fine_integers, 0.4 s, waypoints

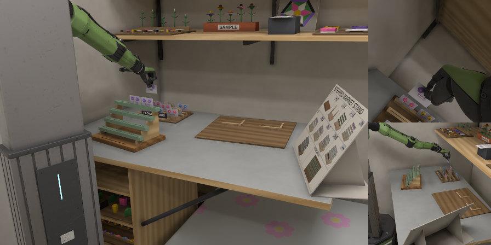R 386 -807 160, 0 -35 -94, 33 -88 33, 0, tips 21 46 121, 21 58 125, 5 34 78, -9 33 67. Base. Camera -1215 396 559, 71 -64 -30, -68 -74 -3
38558,-80654,16010,27433,4705,-864,0,2075,4624,12105,2089,5751,12519,538,3375,7844,-883,3286,6690,0,0,0

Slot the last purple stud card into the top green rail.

38497,-80611,16936,27491,4752,-836,0,2149,5318,11833,2052,5107,12299,538,3342,7922,-879,3280,6690,3,0,2
